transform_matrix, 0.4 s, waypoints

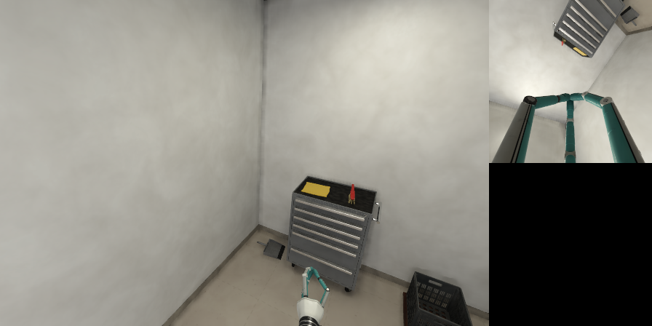R 759 -99 1283, 99 -11 0, 11 99 -3, 0, tips 0 -7 199, 4 2 200, -5 2 200. Base. Camera 76 18 1984, 91 20 -36, 22 -98 0
matrix: -0.002 0.108 0.994 0.759 -0.030 0.994 -0.108 -0.099 -1.000 -0.030 0.001 1.283; gripper: 0.000; thumb: 0.000 -0.007 0.199; index: 0.004 0.002 0.200; middle: -0.005 0.002 0.200
base: 0.000 0.000 0.000

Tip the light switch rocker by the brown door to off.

matrix: -0.002 0.106 0.994 0.760 -0.030 0.994 -0.106 -0.101 -1.000 -0.030 0.001 1.283; thumb: 0.000 -0.003 0.198; index: -0.002 -0.002 0.197; middle: 0.000 -0.002 0.198
base: -0.006 0.004 0.023
